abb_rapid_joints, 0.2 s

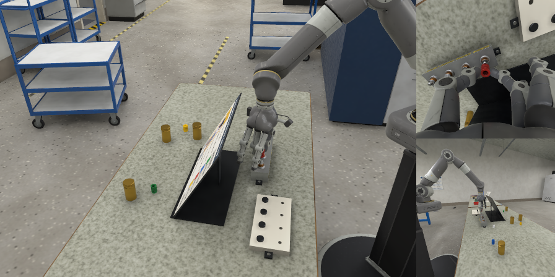R joints 38 34 8 103 -19 50 -66, 523 -292 122, 0 0 -100, 91 42 0, 16, tips 0 -21 175, 30 98 175, 0 18 178, -30 94 176. Torso joints 856. Base. Camera 1185 576 854, -39 -75 -54, -88 47 -2
MoveAbsJ [38.3,34.4,7.5,102.9,-19.0,50.1,-65.8], vmax, fine, tool0;
g_MoveTo 15.9;
Set_thumb [0.0,-21.3,175.3];
Set_index [30.3,98.1,175.5];
Set_middle [0.0,17.9,177.9];
Set_ring [-30.3,94.3,175.9];
Set_torso [856.1];
Set_base [0.0,0.0,0.0];

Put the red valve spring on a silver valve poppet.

MoveAbsJ [38.9,35.2,7.8,103.3,-18.1,48.4,-65.9], vmax, fine, tool0;
g_MoveTo 1.1;
Set_thumb [0.0,-14.4,172.8];
Set_index [30.3,98.0,175.5];
Set_middle [0.0,6.0,173.8];
Set_ring [-30.3,94.4,175.8];
Set_base [-0.2,0.0,0.0];
